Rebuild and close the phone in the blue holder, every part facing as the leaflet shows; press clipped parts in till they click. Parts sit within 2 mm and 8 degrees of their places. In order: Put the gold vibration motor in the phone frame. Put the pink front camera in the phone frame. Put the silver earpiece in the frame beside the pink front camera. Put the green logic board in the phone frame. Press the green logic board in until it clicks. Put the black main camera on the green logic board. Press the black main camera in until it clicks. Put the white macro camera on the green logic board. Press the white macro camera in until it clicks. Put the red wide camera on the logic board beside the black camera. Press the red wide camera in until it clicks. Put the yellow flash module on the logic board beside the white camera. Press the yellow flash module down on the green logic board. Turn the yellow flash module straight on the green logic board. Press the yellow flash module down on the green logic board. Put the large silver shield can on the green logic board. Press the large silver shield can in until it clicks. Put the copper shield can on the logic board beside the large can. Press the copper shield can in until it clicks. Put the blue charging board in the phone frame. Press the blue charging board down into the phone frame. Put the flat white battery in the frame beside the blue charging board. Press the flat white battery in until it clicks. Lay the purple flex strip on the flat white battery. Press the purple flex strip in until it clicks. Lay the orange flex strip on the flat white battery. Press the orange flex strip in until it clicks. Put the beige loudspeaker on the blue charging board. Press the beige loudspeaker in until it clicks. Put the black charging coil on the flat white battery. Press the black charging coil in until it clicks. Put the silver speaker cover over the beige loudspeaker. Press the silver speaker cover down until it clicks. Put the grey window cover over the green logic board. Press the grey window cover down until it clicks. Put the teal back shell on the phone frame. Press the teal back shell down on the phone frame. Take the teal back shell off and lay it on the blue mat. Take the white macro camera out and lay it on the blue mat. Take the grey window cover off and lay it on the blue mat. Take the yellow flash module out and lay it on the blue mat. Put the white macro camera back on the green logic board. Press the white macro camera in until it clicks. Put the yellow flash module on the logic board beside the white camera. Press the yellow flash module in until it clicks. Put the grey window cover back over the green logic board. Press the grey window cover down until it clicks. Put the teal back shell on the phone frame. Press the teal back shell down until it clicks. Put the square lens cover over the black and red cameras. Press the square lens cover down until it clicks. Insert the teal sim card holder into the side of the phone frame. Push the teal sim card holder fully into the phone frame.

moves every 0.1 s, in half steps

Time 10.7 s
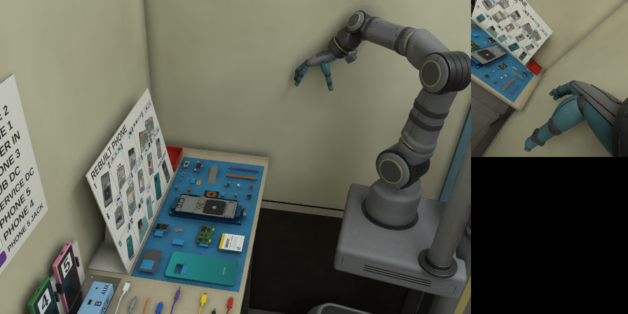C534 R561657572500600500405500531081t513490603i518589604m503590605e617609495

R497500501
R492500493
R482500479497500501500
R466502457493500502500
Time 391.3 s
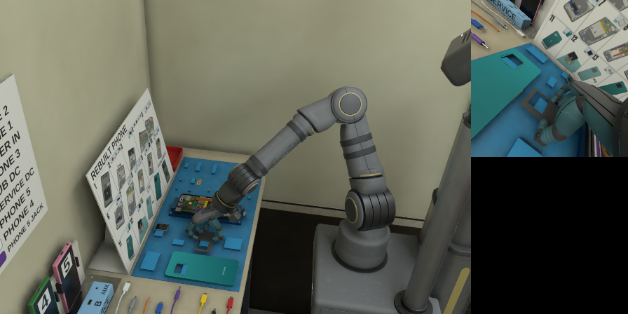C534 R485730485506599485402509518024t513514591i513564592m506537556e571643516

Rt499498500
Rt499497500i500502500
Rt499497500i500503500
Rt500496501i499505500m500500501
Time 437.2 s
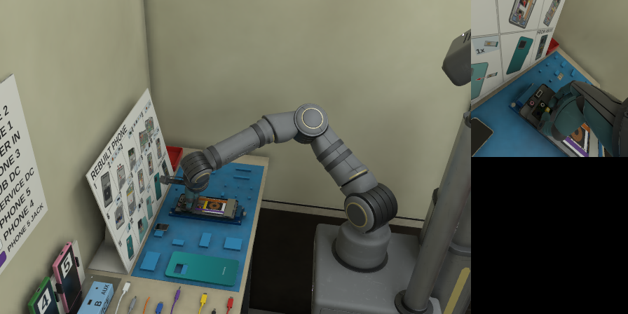C534 R473724513485598490514513598006t514526590i515551589m505537562e550660521

R499504496
R499496496i498504506
R501488498
R500482500
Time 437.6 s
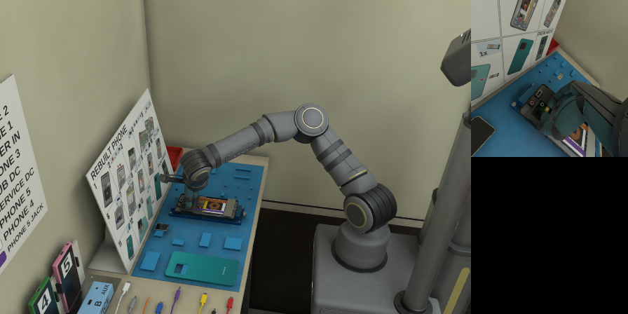C534 R473722512485598488514514598007t514526591i514554594m505537562e550660521

R501480503i499503502
R500482500i500501500
R500490500i500499498
Ri501498497
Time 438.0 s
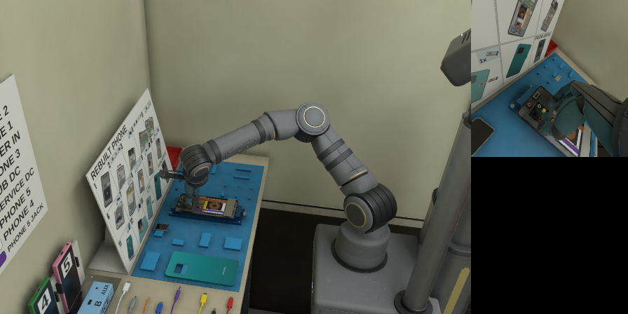C534 R473719513485598488514514598007t515526591i514554594m505537562e551658521

Ri501498497
hold
Rt500497500i500502499
R501494498t499491499i499508499
R502486494t498487500i498513499
R503480484501500498500t498486502i498517503
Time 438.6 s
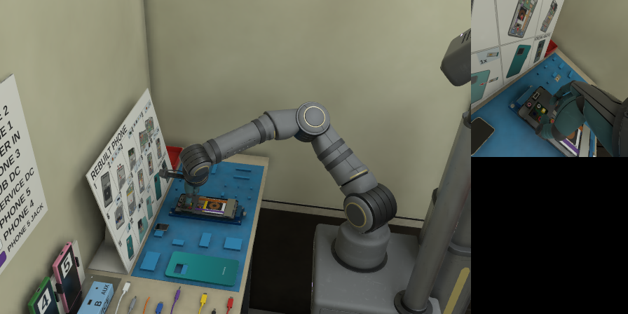C534 R473718512485598488514514598017t514519591i514560591m505537562e551658521

R504478474t499483509i499518510
R509480461503500497500t500484512i500518513
R512480451504500495500t501481510i500514509
R513484441504500495500t500486505i500508504
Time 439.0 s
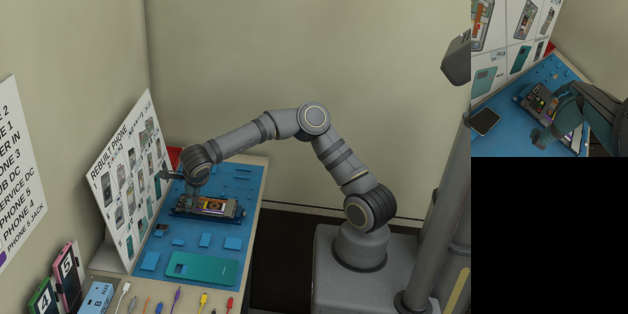C534 R475715506487599489515513598049t513499603i513584604m505537562e550656518

R512488437504500495500i500505500
R513492435506500494500t499496499e479502474
R514494433e478502472
R515498434504500493500e480496464
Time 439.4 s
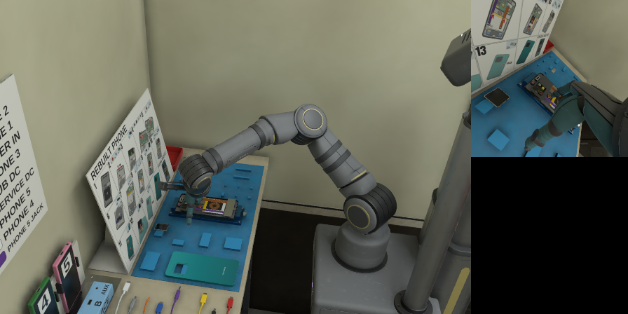C534 R477713495490599492515509598060t513490603i513588604m505537562e547656513

R515500435504500495500e483488456
R515500435504502493500e481490454
R513502435504502495500e482492452
R513506435504500495500e483494450
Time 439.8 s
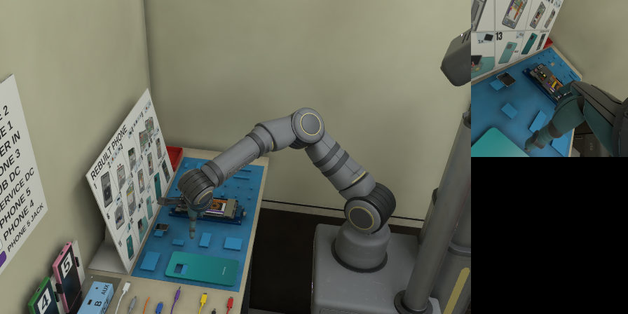C534 R480713483494600495516506599061t512489603i513589604m505537562e544654505

R514508437504500495500e486494447
R514512437504500493500e486496447
R514514439504502495500
R511518440504500495500e481506454
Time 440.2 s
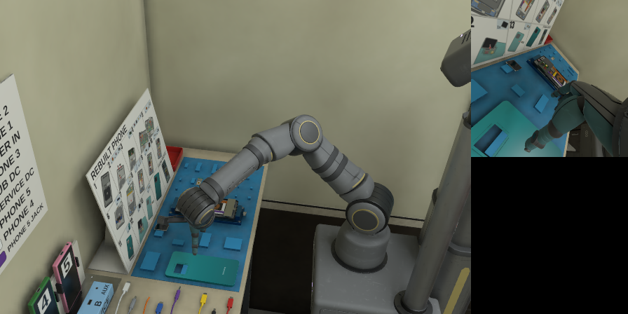C534 R482715471497600498516502599061t512489603i513589604m505537562e541653495

R511522447504500495500e485508457
R511524455e485510461
R509526465503500497500
R506526475
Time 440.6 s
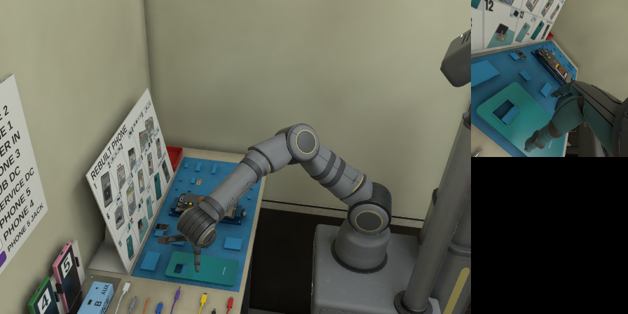C534 R484720462500600500517500599061t512489603i513589604m505537562e538655489

R503526484
R501520492
R501514496
R500506500
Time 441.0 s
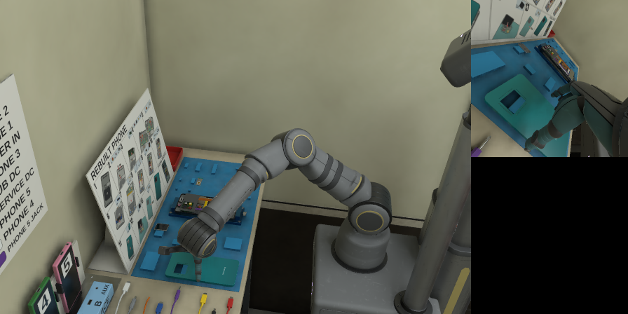C534 R485724460500600501516499599061t512489603i513589604m505537562e536657487

R499504502
R499502502
hold
hold
hold
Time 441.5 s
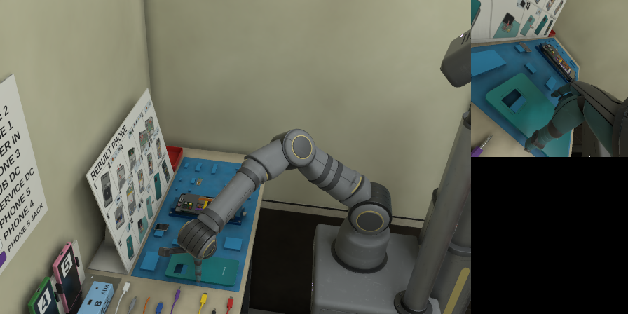C534 R485724460500600501516499599061t512489603i513589604m505537562e536657487

hold
hold
hold
hold
hold
R501498503
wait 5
Rm500500501
Ri502500500m499502513
Ri504501500m498513531
Ri505501500m498539540
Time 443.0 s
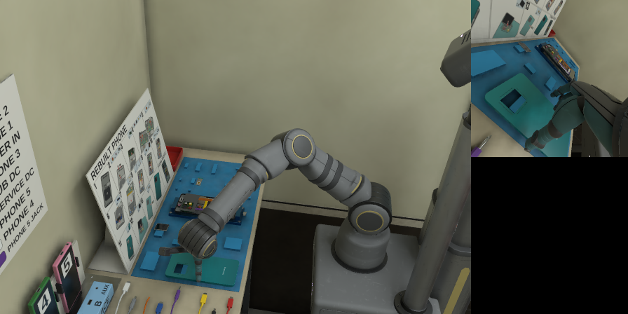C534 R485724460500600501516499599062t512489603i514588604m505538576e536657487

Rm499550529
Rm500537513
Rm500522501
Rm500509500
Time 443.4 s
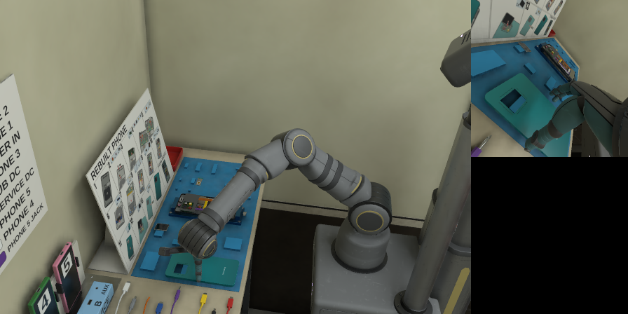C534 R485724460500600501516499599081t512489603i518589604m503585605e536657487

hold
hold
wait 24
R499506502500502500500
R497514501
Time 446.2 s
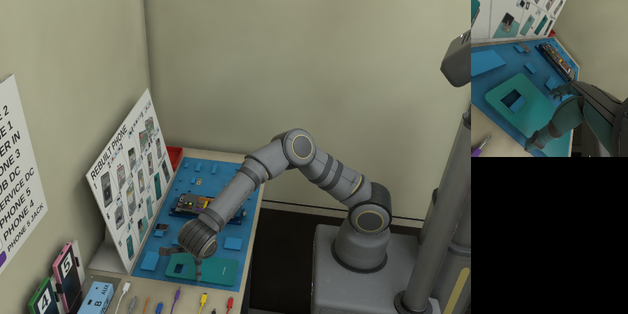C534 R485724460500600501517499599081t512489603i518589604m503590605e536657487

R498518499
R498516499
R500512500
R499508502
